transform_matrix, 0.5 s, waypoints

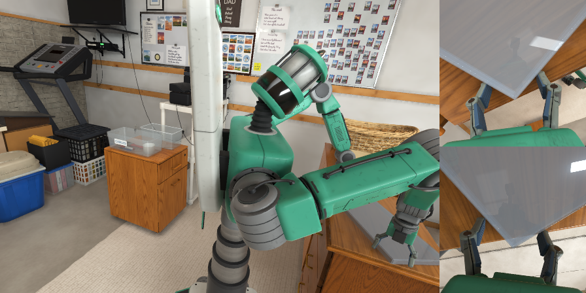R 559 -26 803, 7 6 -100, 74 -68 1, 91. L 526 336 804, 8 -5 -100, -62 -78 -1, 80. Base. Camera -65 -678 1380, -1 94 -34, 100 5 9
right matrix: 0.673 0.736 0.070 0.559 0.734 -0.677 0.057 -0.026 0.089 0.013 -0.996 0.803; gripper: 0.091
left matrix: 0.781 -0.620 0.078 0.526 -0.618 -0.785 -0.051 0.336 0.092 -0.008 -0.996 0.804; gripper: 0.080
base: 0.000 0.000 0.000

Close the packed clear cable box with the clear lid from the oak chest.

right matrix: 0.643 0.763 0.067 0.555 0.759 -0.646 0.080 -0.012 0.104 -0.001 -0.995 0.805; gripper: 0.056
left matrix: 0.760 -0.645 0.075 0.527 -0.642 -0.764 -0.066 0.324 0.100 0.002 -0.995 0.805; gripper: 0.056
